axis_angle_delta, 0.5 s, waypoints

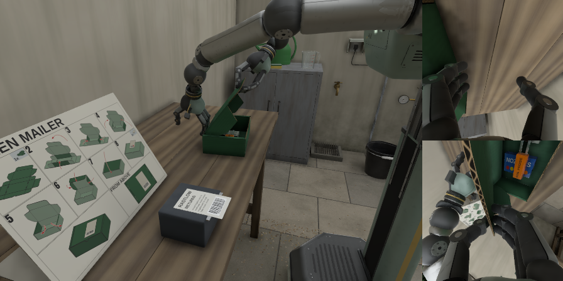R 547 26 233, 50 57 -65, -79 0 -61, 0, tips 0 -10 144, 23 6 146, 0 6 146, -23 6 147. L 741 32 70, 20 -31 -93, 98 1 21, 90, tips 0 54 145, 23 -52 147, 0 -53 146, -23 -52 147. Base. Camera 441 958 460, 21 -88 -43, -97 -22 -1

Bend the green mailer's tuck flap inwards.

right position: -1.3 0.0 -1.3; rotation: 0.02 -1.00 0.00 20.5; thumb: 0.0 1.2 -0.6; index: 0.0 -0.8 -0.3; middle: 0.0 -0.8 -0.3; ring: 0.0 -0.6 -0.3
left position: 0.0 0.0 0.0; rotation: -0.86 -0.41 -0.32 0.1; gripper: 9.1; thumb: 0.0 0.0 0.0; index: 0.0 0.0 0.0; middle: 0.0 0.0 0.0; ring: 0.0 0.0 0.0
base: 0.0 0.0 0.0
